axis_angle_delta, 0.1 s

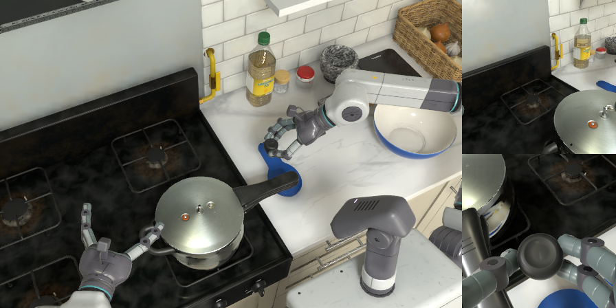R 531 -4 226, 33 63 -70, 88 -47 0, 28, tips 0 -23 144, 12 23 146, -12 21 145. L 427 420 344, 81 -54 -22, -58 -80 -15, 126, tips 0 75 145, 12 -74 147, -12 -74 147. Camera -85 452 1214, 52 -28 -80, -46 -89 2

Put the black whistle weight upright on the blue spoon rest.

right position: 0.9 -3.5 -3.4; rotation: -0.13 -0.04 -0.99 4.0; gripper: 1.3; thumb: 0.0 1.4 -0.5; index: 0.0 -1.3 -0.4; middle: 0.0 -0.9 -0.3
left position: 0.0 0.0 0.0; rotation: 0.86 -0.08 0.51 0.1
